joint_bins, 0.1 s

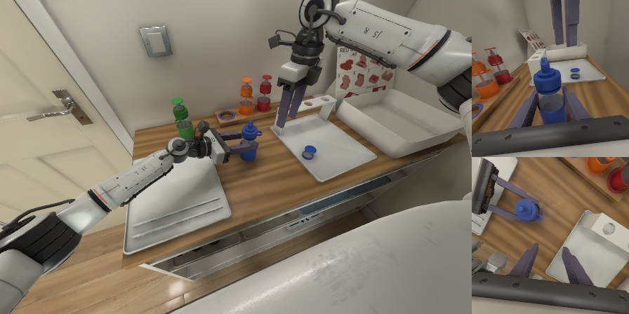R joints 100 55 -85 91 -84 103 11, 488 -327 1044, 0 0 -100, 43 -90 0, 58. L joints 59 8 -76 68 -60 27 -66, 530 -223 945, 14 -95 -27, -99 -15 0, 57. Torso joints 375. Base. Head -20 49. Camera 144 -27 1342, 62 -23 -75, -34 -94 0

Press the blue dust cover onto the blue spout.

124 139 127 132 125 124 120 116 128 128 128 128 128 128 128 94 128 128 128 128 128 128
